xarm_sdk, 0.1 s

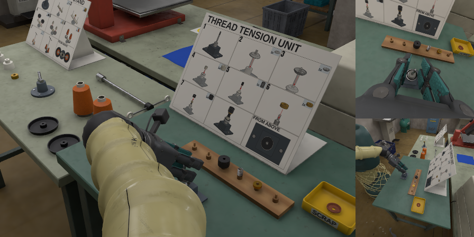R 692 -214 86, 75 -4 -66, -5 -100 0, 27. Camera 251 -683 620, 56 63 -54, 75 -67 0
arm.set_servo_cartesian([692.0, -213.6, 85.8, -179.6, -48.6, -3.4])
arm.set_gripper_position(207)

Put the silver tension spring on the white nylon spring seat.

arm.set_servo_cartesian([692.2, -214.0, 97.1, -179.6, -48.6, -3.3])
